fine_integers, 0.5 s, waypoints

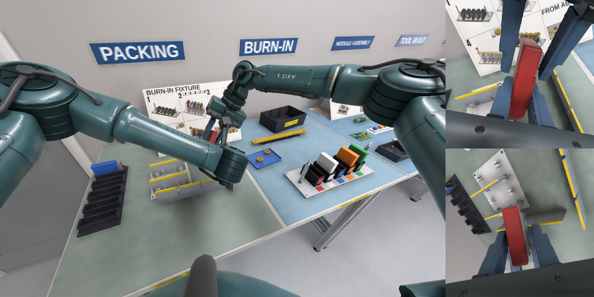R 538 -14 196, -8 49 -87, -1 -87 -49, 34. L 521 1 169, 87 23 -45, -2 -88 -48, 21. Base. Camera 115 -8 483, 78 -8 -62, -10 -100 0
53830,-1391,19554,-26259,-134,1020,3362,52091,120,16930,-23340,3672,-13377,2061,0,0,0

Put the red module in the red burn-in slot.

53818,-1429,19548,-26255,-126,1009,762,52071,99,16966,-23329,3671,-13392,761,3,-2,0
